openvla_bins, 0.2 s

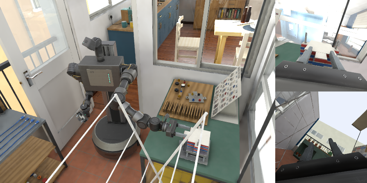R -500 234 1675, 3 4 -100, -66 -75 -6, 50. L 307 253 1208, 92 17 -34, -37 58 -73, 58. Base. Camera 1862, -6 -80 -59

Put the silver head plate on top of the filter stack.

128 128 128 128 128 128 116 118 116 129 129 126 130 135 128 128 128
